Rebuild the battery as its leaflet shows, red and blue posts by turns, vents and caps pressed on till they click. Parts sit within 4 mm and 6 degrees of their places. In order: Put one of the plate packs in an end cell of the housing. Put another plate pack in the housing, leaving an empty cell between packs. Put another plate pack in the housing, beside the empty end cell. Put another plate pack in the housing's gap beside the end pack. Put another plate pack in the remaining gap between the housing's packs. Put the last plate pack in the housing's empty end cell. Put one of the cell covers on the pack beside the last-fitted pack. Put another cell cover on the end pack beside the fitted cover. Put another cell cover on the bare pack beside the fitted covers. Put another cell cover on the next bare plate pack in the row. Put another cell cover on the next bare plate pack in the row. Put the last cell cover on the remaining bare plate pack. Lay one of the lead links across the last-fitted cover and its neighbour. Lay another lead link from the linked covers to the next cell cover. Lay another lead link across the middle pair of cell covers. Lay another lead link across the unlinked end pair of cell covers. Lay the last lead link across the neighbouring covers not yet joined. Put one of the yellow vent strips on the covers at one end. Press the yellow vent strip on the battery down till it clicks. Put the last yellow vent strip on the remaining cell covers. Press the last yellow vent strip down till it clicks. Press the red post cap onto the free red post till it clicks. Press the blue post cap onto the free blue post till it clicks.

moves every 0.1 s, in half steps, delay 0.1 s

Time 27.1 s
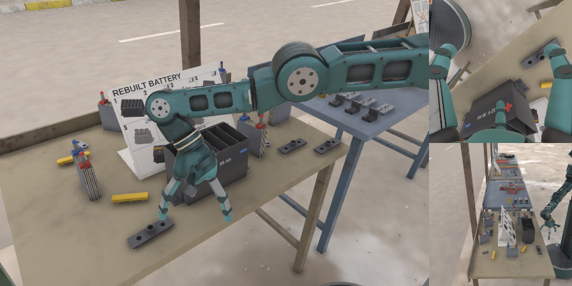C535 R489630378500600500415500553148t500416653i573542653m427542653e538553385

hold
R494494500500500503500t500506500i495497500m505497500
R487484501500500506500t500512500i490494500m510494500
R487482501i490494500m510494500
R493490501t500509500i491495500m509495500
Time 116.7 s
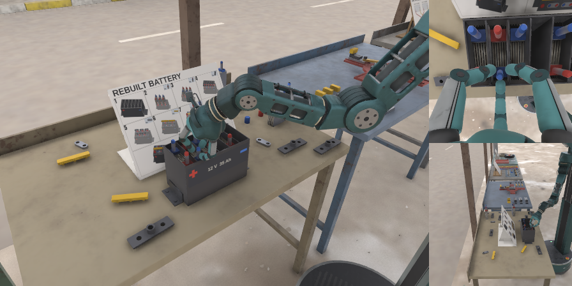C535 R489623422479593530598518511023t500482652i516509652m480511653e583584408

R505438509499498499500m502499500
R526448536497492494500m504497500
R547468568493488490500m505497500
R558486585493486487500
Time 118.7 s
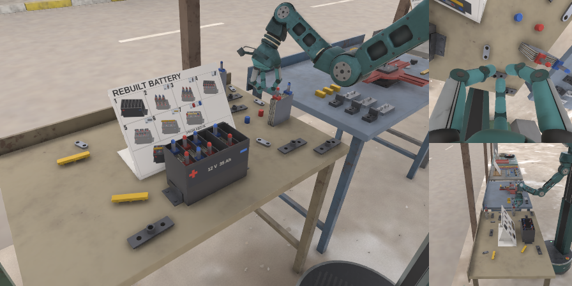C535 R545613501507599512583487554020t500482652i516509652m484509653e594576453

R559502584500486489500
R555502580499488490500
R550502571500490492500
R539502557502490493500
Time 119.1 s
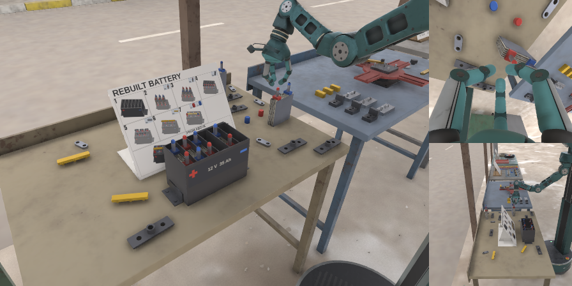C535 R558613519513598513577482562020t500482652i516509653m484509653e595567465

R528500539502492496500
R515498519
R505500506
R500500500
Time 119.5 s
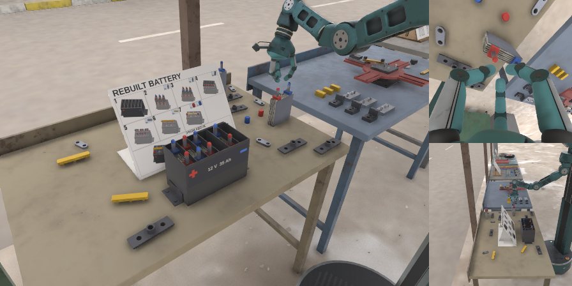C535 R563613526515598514573480565020t500482652i516509653m484509653e597561471

hold
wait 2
R499502499
R496502498
hold
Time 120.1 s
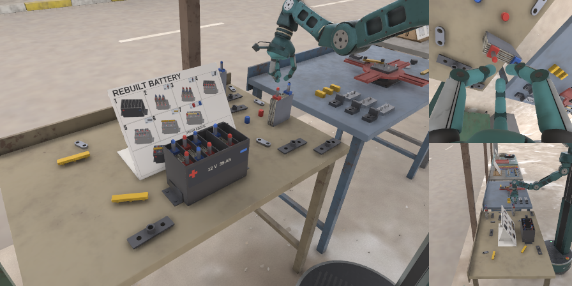C535 R563614526515598514573479565020t500482652i516509652m484509653e597561471

R499500501
hold
hold
R500512500t500497501i502501500m498501500
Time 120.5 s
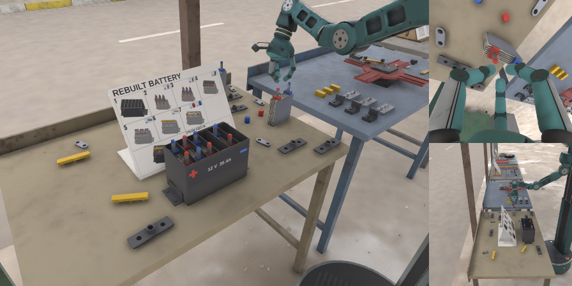C535 R562614526515598514573479565020t500482652i516509653m484509653e597561471

R499526499
R499538499t500497500i502501500
R499540499
R500538500
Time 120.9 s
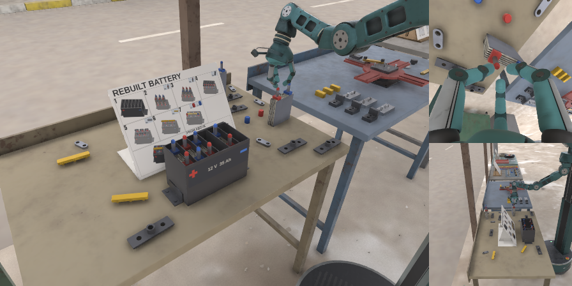C535 R562620526515598514573479565024t500479653i518510653m482510653e597561471

R500532500
R500524500
R500514500
R500506500
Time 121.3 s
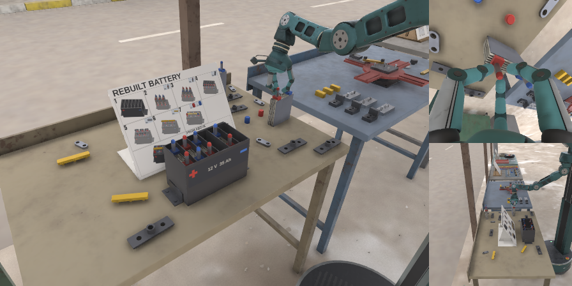C535 R562626526515598514573479565025t500479652i518511653m482510653e597561471

hold
R500500500499500499500
hold
hold
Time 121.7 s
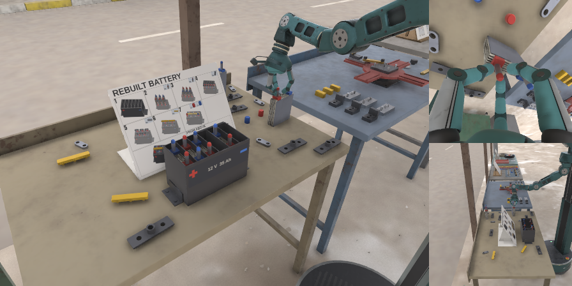C535 R562627526516598513573479565025t500479652i518511653m482510653e596560472

Rt500502500i497498500m503498499
Rt500504500i495497500m505497499
R500500500
Rt500504500i495497500m504498500
Rt500504500i495497500m504498500
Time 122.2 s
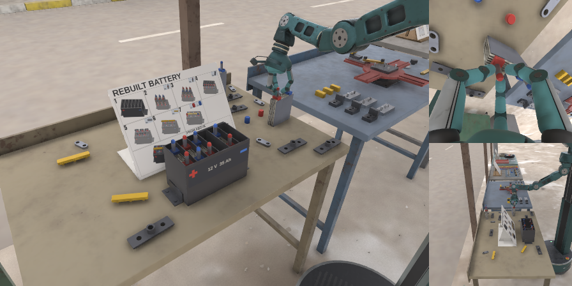C535 R562627526516598513573479565017t500482652i515508653m486508652e596560472

Rt500504500i495497500m504498500
Rt500499500i495497500m504498500
Ri495497500m504498500
Rt500507497i491495495m507496496
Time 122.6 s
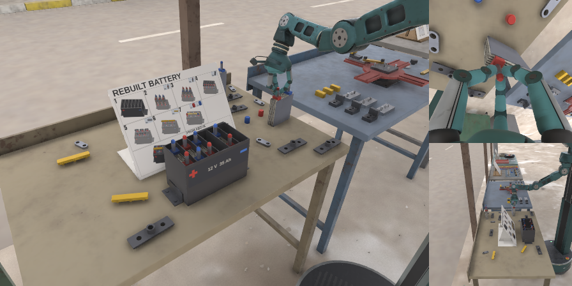C535 R562627526516598513573479565010t500484653i510506653m489506653e596560472

Rt500522489i475486481m523487482
Rt500533479i464479464m535480466
Rt500535475i461478458m537478461
R499498499501500499500
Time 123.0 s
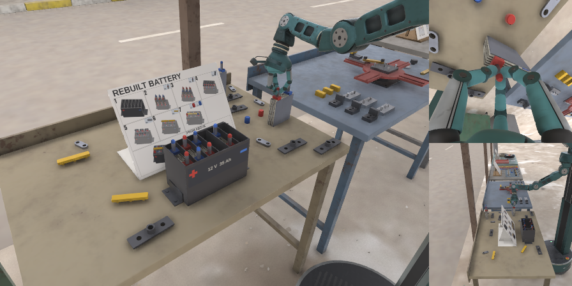C535 R562627526516598513573479565005t500485652i507504652m492505651e596560472

R499496499506500495500t500534476i463479460
R497496497510500490500i463479461
R499496496513500485500
R496488496516500482500
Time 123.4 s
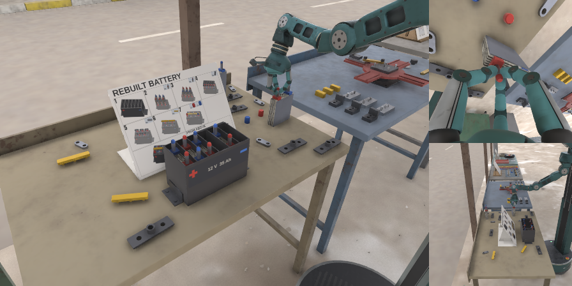C535 R562627527519597517572475564004t500485652i507504652m492505651e595561470

R497458497512500486500
R500420500507502493500
R511400506504514499500
R524396508503526497500m539478459
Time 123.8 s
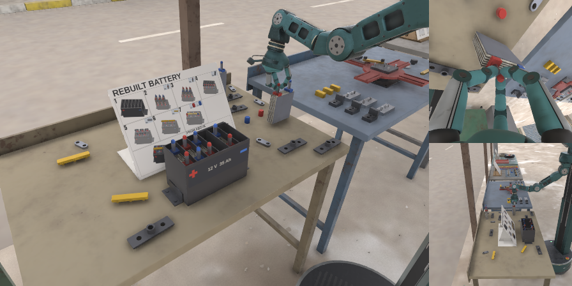C535 R562620526527593523570464562005t500486651i507504652m491505652e593563467

R535410514503538497500
R538428517501546499500
R540446517500548497500
R542446518500548497500
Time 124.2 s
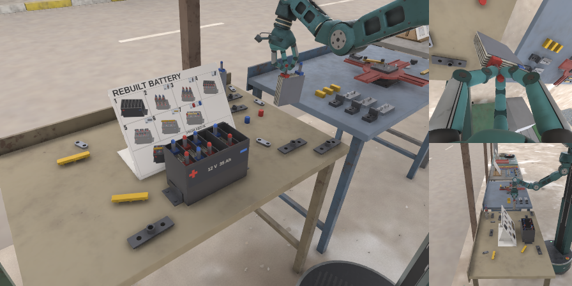C535 R569603529532593516584464541005t500486651i507504652m491505652e595560471

R542448516501548499500
R543446514503546497500
R545448513502546496500i462479460
R543446514500548497500t500532478i462480460m539478458
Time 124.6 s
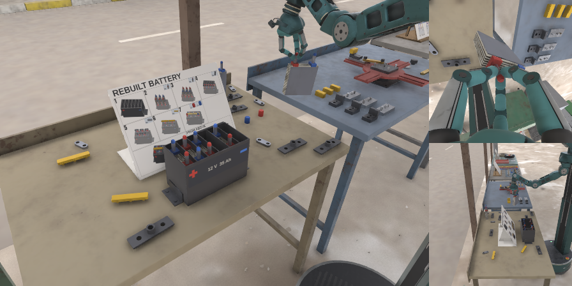C535 R578593533536593504593464510005t500486651i507504652m491505652e599556476

R545448516501548499500i462480460m539478458
R545448516501546499500i462480460m539478458
R545450516500546497500i462480460m539478458
R546450514500546497500i462480460m539478458
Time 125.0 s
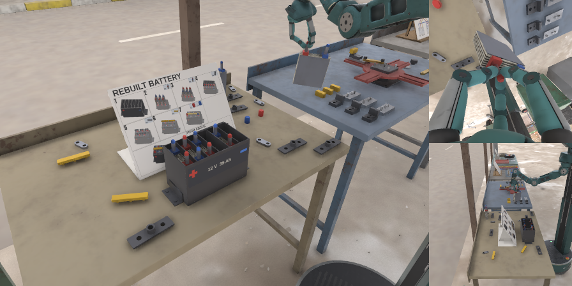C535 R587583536534593491590464477005t500486651i507504652m491505652e603551481

R543452511500544497500i462480460m539478458
R539454513500540497500i462480461m539478458
R532462511500534497500i462480461m539478458
R527468508499528496500i462480461m539478458
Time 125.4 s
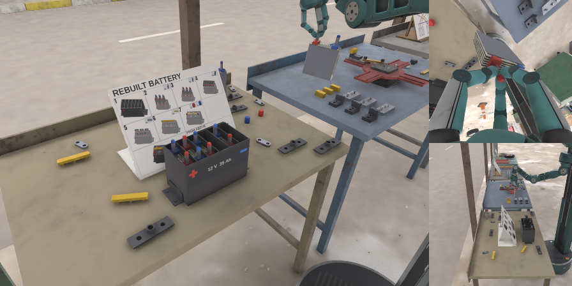C535 R596575540530593480578464449005t500486651i507504652m491505652e608545485

R520474504499520496500i462481461m540479458
R513480502500512497500i462481461m540479458
R507488499499506499500i462481461m540479458
Ri461481461m540479458
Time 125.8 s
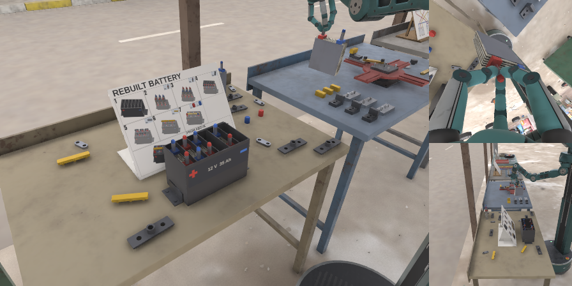C535 R601571541527593475568463437005t500486651i507504652m491505652e611541487

Ri461481460m540479457
Ri461481460m540479457
Ri461481461m540479457
Ri461481461m540479457
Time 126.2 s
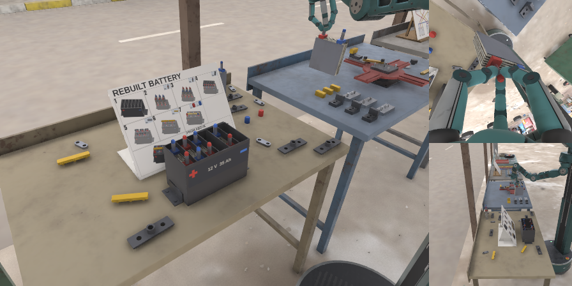C535 R601571541527593475568463436005t500486651i507504652m491505652e611541487

R500490494i461481461m540479457
R502488493i461482461m540479457
Ri461482461m540479457
Ri461482461m540479457
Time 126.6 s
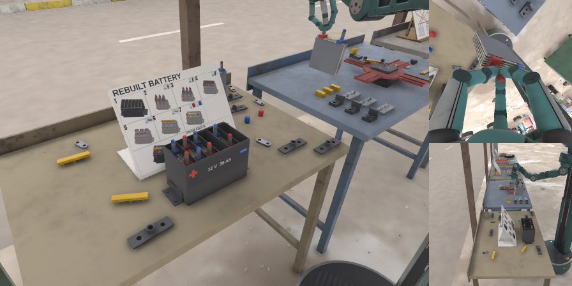C535 R601570541527593475568463436005t500486651i507504652m491505652e611541487

Ri461482461m540479457
Ri461482460m540479456
Ri461482460m540479456 B499500502
Ri461482461m540479456 B496500508
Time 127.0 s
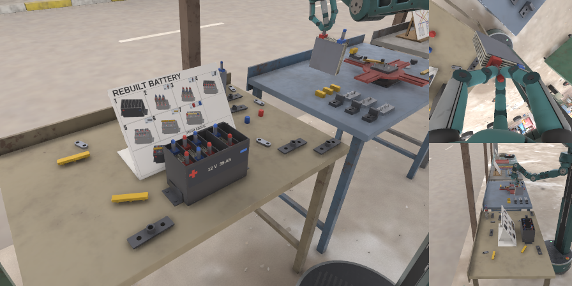C535 R601570541527593475568463436005t500486651i507504652m491505652e611541487

Ri461482461m540479456 B492500518
Ri461482461m540479456 B486500530
R499490493t499532479i461482461m541479456 B481499540
Rt499532479i461482461m541479456 B477499550
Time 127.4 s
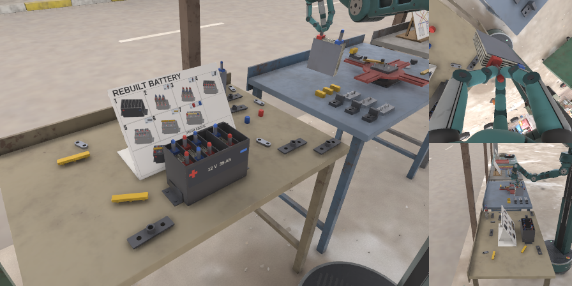C535 R597571538528593476571463440005t500486651i507504652m491505652e609541484

Rt499532479i461482461m541479455 B473499558
R501490494i461482461m541479455 B469498565
Ri461482461m541479455 B466498572
R501492495i461482461m541479455 B464497575
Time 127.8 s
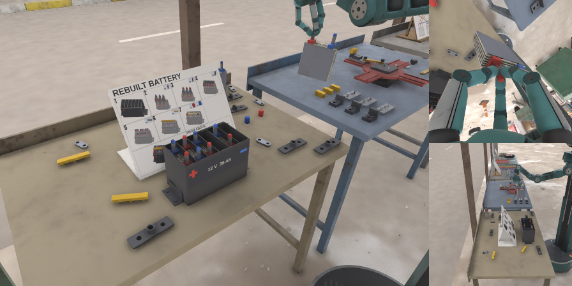C535 R584570521532593481580463452005t500486651i507504652m491505652e605541471

Rt499531479i461482461m541479455 B463497578
Rt499531479i461482461m541479454 B462497579
Rt499531479i461483461m541479454 B462497579
Rt499531479i461483461m541479454 B463497578
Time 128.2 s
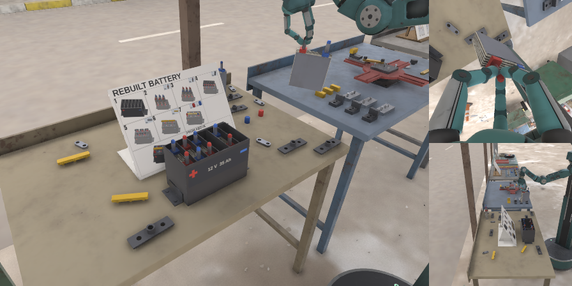C535 R571570496535593489589463472005t500486651i507504652m491505652e604542452

Rt499531479i461483461m541479454 B465497574
Rt499531479i461483461m541479454 B467497569
Rt499531479i461483461m541479453 B469498564
Rt499531479i461483461m541479453 B473498556
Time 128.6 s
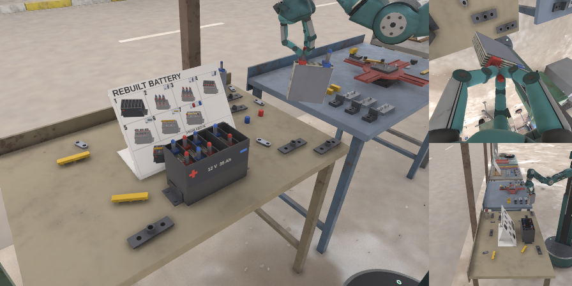C535 R565570470537593498593463493005t500486651i507504652m491505652e606542434

Ri461483461m541479453 B477498548
R500492500i461483461m541479453 B481499539
R500492502i461483461m541479453 B486499528
Rt499531480i461483461m541479453 B491499519
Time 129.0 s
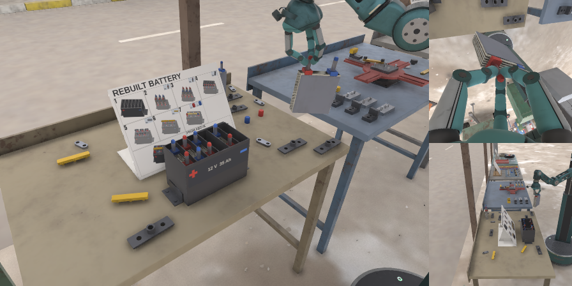C535 R564570452537593503593463507005t500486651i507504652m491505652e610542423

Rt499531480i461483462m541479453 B497499509
R500494500t499531480i461483462m542479453 B504499507
Rt499531480i461483462m542479453 B515500514
Rt499531480i461483462m542479453 B526500526
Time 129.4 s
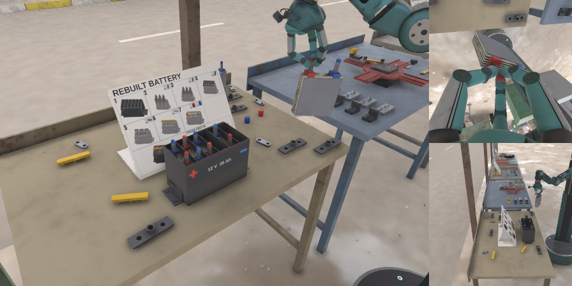C535 R564570449536593504592463510005t500486651i507504652m491505652e611541421

R493494491t499531480i461483462m542479452 B537501537
Rt499531480i461483462m542479452 B546502547
R490494486t499531480i461483462m542479452 B554503554
Rt499531480i461483462m542479453 B560503558
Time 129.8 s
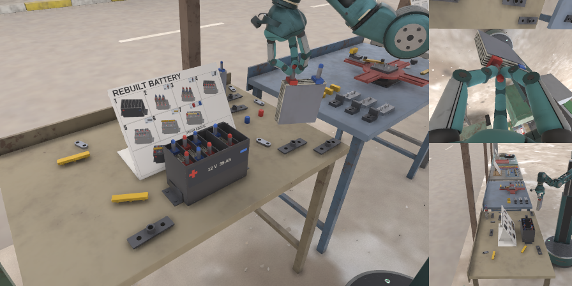C535 R546570432536593508591463519005t500486651i507504652m491505652e595542408

Rt499531480i461483462m542479453 B565504560
Rt499531480i461484462m542479452 B567504563
Rt499531480i461484462m542479452 B567504562
R504492495t499530480i461484462m542479452 B565504560
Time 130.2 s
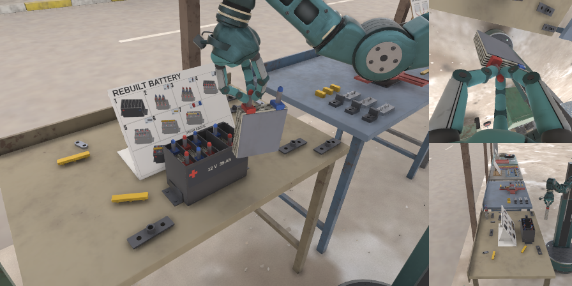C535 R515570394534593514586463534005t500486651i507504652m491505652e568541379

Rt499530480i461484462m542479452 B561504557
Rt499530480i461484462m542479452 B556503551
Rt499530480i461484462m542479452 B549503543
R510488506t499530481i461484462m542479452 B539502535
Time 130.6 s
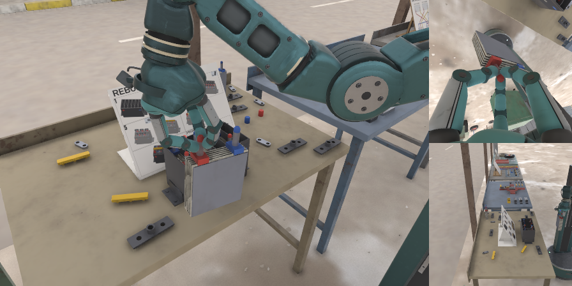C535 R491571351531593520579463548005t500486651i507504652m491505652e547541347

Rt499530481i461484462m542479452 B529502525
Rt499530481i460484462m542479452 B517501514
R509488511t499530481i460484462m542479452 B507501503
Rt499530481i460484462m542479452 B504501494
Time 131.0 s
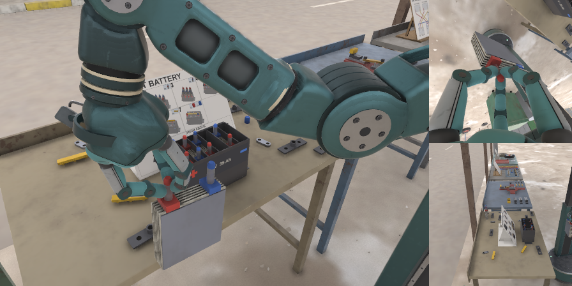C535 R483571329530593522575463555005t500486651i507504652m491505652e538541330

Rt499530481i460484462m542479452 B507501485
Rt499530481i460484462m542479451 B513501476
Rt499530481i461484462m542479451 B518500466
R494496491t499530481i461484462m542479451 B523500456
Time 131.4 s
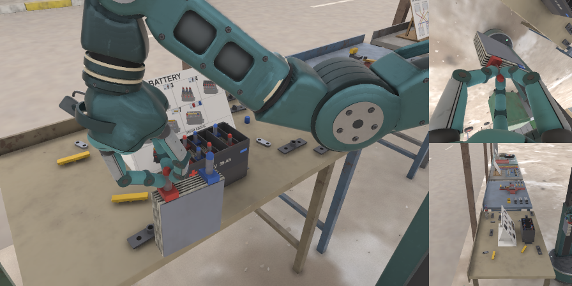C535 R482570335530593521577464552005t500486651i507504652m491505652e536541331

Rt499530481i460484462m542479451 B528500448
R501492503t499530481i460484462m542479452 B532499440
Rt499530481i460484462m542479452 B535498431
R504492504501502498500t499530481i460484462m542479451 B538498426
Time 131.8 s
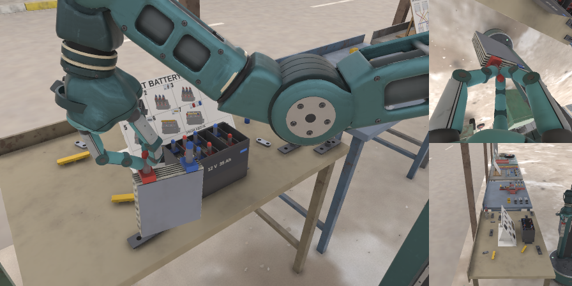C535 R472570346533593517583463541005t500486651i507504652m491505652e526541337

Rt499530481i460484462m542479451 B541497422
Rt499530481i460485462m542479451 B543497417
R499494497t499530481i460485462m542479451 B545496415
Rt499530481i460485462m542479451 B546496415
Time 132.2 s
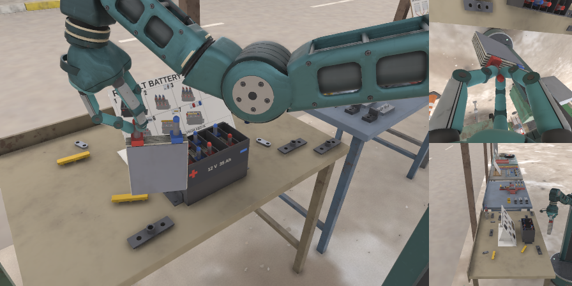C535 R463570371536593509591463521005t500486651i507504652m491505652e513541349

Rt499529481i460485462m542479451 B546496415
Rt499529481i460485462m542479451 B545496416
Rt499529481i460485462m542479451 B544496418
Rt499529482i460485463m542479451 B543496422
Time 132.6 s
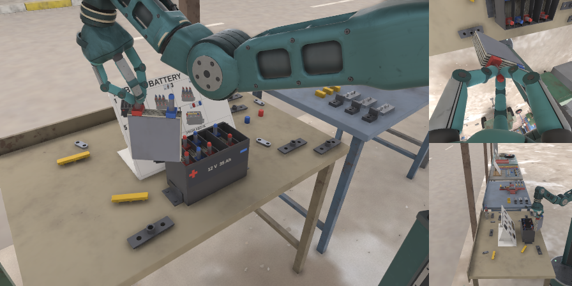C535 R459570400537593499593463498005t500486651i507504652m491505652e502541366

Rt499529482i460485463m542479451 B541496427
Rt499529482i460485463m542479451 B538497433
Rt499529482i460485463m542479451 B534497440
Rt499529482i460485463m542479450 B530497446
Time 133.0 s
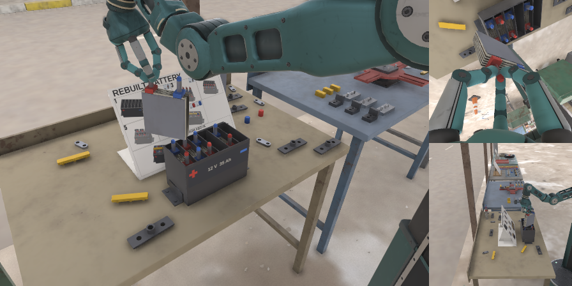C535 R462570426536593491590463477005t500486651i507504652m491505652e496541383

R505490496t499529482i460485463m542479451 B526498454
Rt499529482i460485463m542479451 B522498465
R502490495t499529482i460485463m542479451 B517499472
R500490494t499529482i460485463m542479451 B512499480
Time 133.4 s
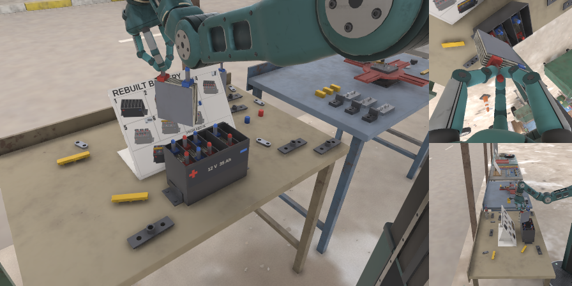C535 R466570442534593486586463464005t500486651i507504652m491505652e494541395

Rt499529482i460485463m542479450 B506499488
R501490493t499529482i460485463m542479450
R504490494499498498500t499529482i460485463m542479451
Rt499529482i460485463m542479451
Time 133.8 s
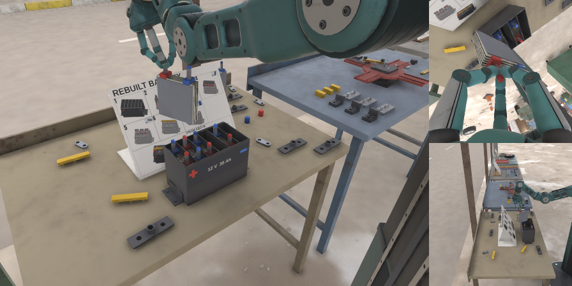C535 R467571446534593485584463461005t500486651i507504652m491505652e494541398

Rt499529483i460485463m542479451
Rt499529482i460485463m542479450
Rt499529482i460486463m542479450
Rt499529482i460486463m542479450
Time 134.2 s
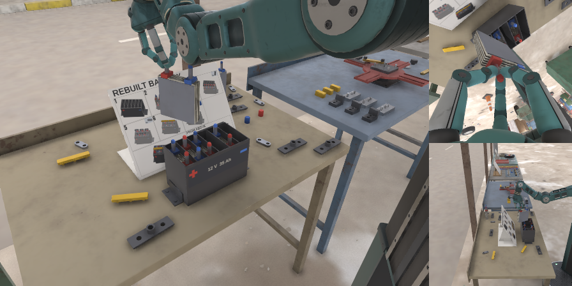C535 R468570446534593485585463462005t500486651i507504652m491505652e494541398

Rt499529482i460486463m542479450
Rt499529482i460486463m542479450
Rt499529482i460486463m542479450
R504492498499502498500t499529482i460486463m542479450
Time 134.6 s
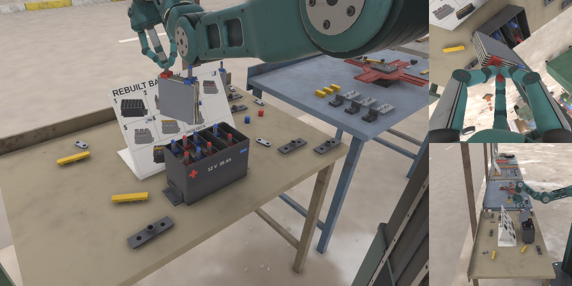C535 R468570446534593485585463462005t500486651i507504652m491505652e494541398

R511494500499506498500t499529482i460486463m542479450
R521496502499510498500t499529482i460486463m542479450
R530496504499514498500t499529482i460486463m542479450
R537498505499520498500t499529482i460486463m542479450
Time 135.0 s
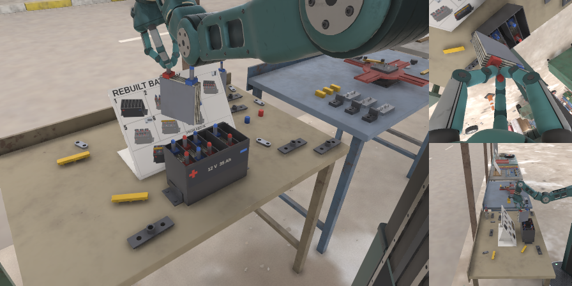C535 R470571446533593483583463458005t500486651i507504652m491505652e495542398

R545500508499524498500t499529482i460486463m542479450
R551502510499528498500t499529482i460486463m542479450
R555506510499530498500t499529483i460486464m542479450
R559512509499530498500t499529483i460486464m542479450
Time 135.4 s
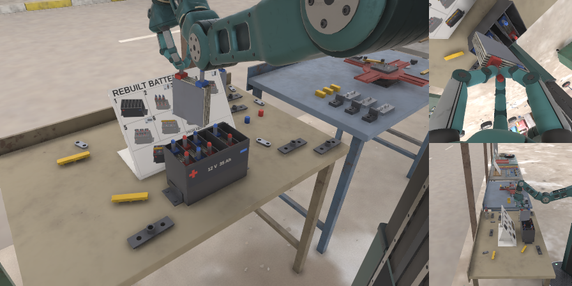C535 R479572449529593478575463444005t500486651i507504652m491505652e501545400

R557516505499530498500t499529482i460486463m542479450
R551518497499524498500t499529483i460486464m542479450
R541520484499518498500t499529483i460486464m542479450
R529520476499512498500t499529483i460486464m542479450
